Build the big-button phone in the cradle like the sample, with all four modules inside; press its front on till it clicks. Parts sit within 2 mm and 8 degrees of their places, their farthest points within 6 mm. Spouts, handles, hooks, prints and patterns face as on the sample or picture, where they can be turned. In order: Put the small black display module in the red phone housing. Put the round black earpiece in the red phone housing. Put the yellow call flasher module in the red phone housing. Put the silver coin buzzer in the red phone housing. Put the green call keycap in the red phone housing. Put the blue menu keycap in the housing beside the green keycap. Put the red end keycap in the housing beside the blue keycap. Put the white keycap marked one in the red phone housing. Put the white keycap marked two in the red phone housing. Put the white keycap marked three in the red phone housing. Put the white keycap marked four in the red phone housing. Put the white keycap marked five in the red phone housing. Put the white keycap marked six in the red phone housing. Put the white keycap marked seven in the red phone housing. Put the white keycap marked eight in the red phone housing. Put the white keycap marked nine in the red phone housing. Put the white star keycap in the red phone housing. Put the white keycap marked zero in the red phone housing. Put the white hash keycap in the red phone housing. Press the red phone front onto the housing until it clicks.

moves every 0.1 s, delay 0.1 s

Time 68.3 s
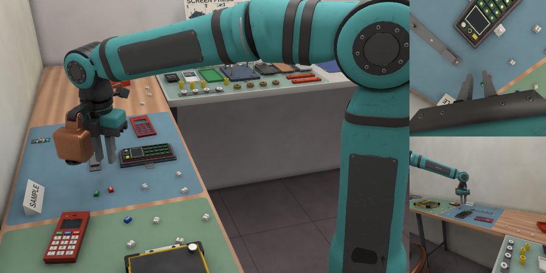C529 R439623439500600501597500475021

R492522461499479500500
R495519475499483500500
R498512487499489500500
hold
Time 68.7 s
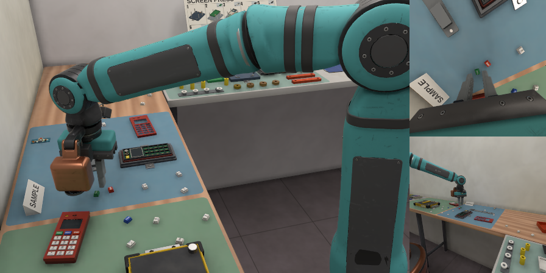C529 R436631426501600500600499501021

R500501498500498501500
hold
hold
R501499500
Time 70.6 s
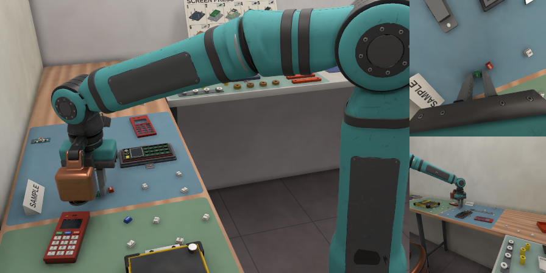C529 R436635426500600500600500502021

hold
hold
R501499500
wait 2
R501493499
R501486500500501500500
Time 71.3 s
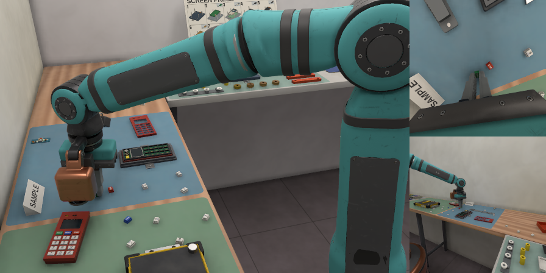C529 R436635426500600500600500502008

R502474501500506500500
R503467502500511500500
R504469505500517500500
R506476507500521500500
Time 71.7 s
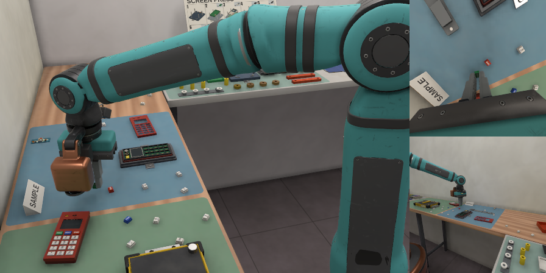C529 R436628426500600500600500496008

R507486510500523500500
R508493511500523500500
R508497511500523500500
R508498511500523500500
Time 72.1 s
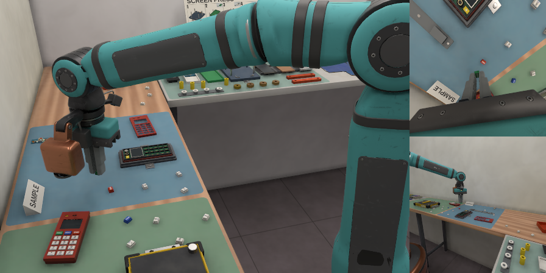C529 R439622430500600500594500467008

R508498511501523500500
R508499511501523500500
R508499511501523500500
R508499511500523500500
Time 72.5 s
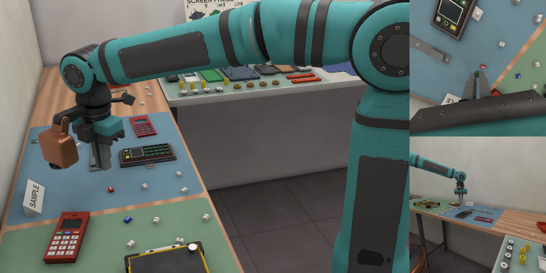C529 R441622434500600500581500442008

R508499511500523500500
R508499511500523500500
R508499510500523500500
R508499510500523500500
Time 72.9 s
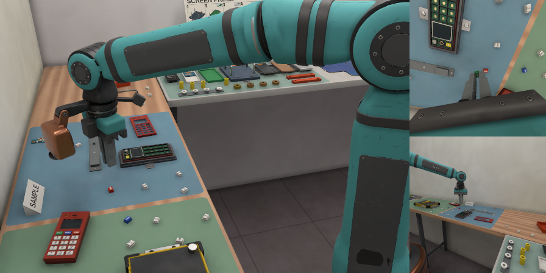C529 R444622438500600500561500421008

R508499511501523500500
R508499511501523500500
R508499511501523500500
R508499510500523500500
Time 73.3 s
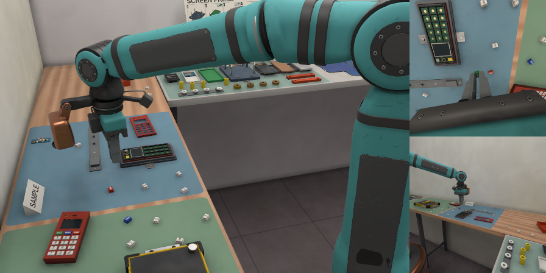C529 R446622441500600500540500408008

R509499511500523501500
R509499511500523501500
R508499511501523500500
R508499510501523500500
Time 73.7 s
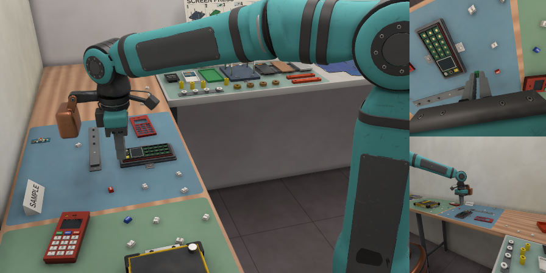C529 R449622446500600500509500400008

R508499511500523500500
R508498511500523500500
R508498511500523500500
R508499510501523500500
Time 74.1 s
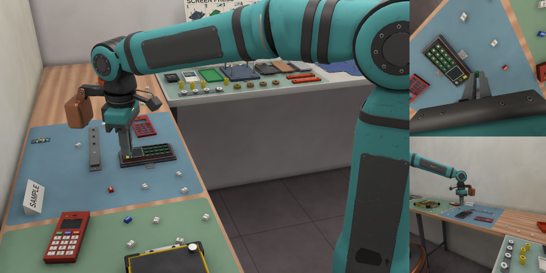C529 R452622450500600500480500402008

R508499510501523500500
R508499510500523500500
R508498511500523500500
R508499511500523500500
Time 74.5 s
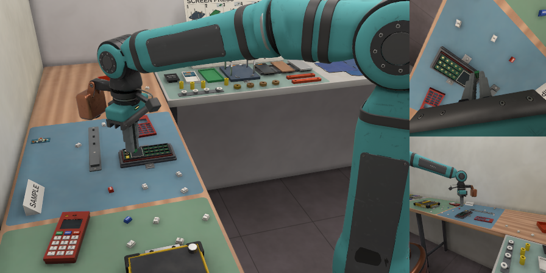C529 R454622453500600500456500410008

R508499511501523500500
R508499510500523500500
R508498510500523500500
R508499511500523500500
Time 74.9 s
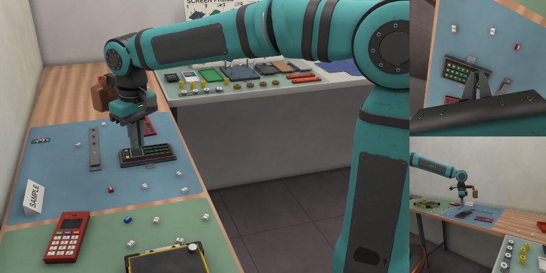C529 R456622457500600500433500426008

R508501511501523500500
R508505510501523500500
R507510509500523500500
R506515508500522500500
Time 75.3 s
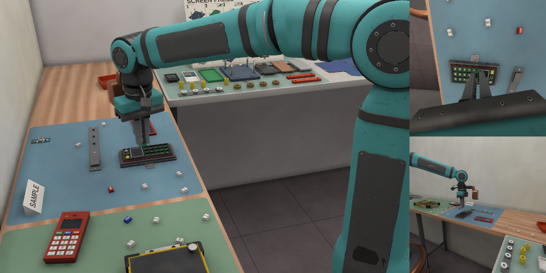C529 R459623461500600500415500448008

R504514505500519500500
R503510502500515500500
R502505500500509500500
hold
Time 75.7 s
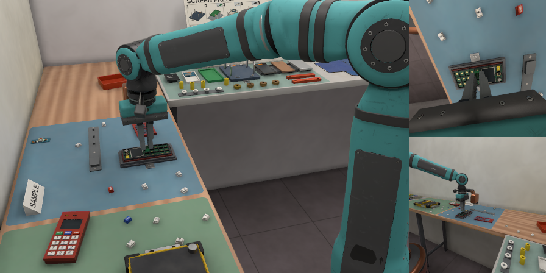C529 R461628464500600500404500472008

hold
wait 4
R500498498
hold
hold
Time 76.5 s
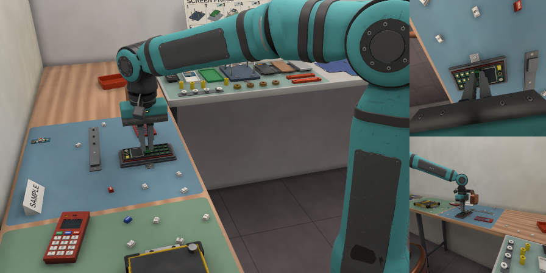C529 R461628464500600500404500474008

hold
R501502499
R501505500
R501507500
R501506500
